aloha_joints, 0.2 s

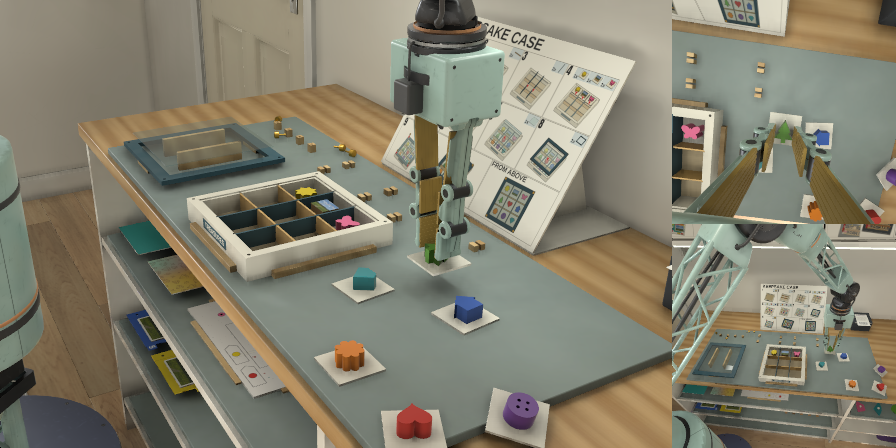R joints 89 42 94 0 44 -50, 43 -831 90, 1 -1 -100, -64 -77 0, 31. Torso joints 48. Base. Camera -879 -1059 546, 84 33 -43, 37 -93 0
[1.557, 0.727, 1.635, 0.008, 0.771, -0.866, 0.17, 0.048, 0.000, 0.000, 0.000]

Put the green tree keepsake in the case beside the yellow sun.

[1.541, 0.682, 1.687, 0.005, 0.771, -0.850, 0.12, 0.048, 0.000, 0.000, 0.000]
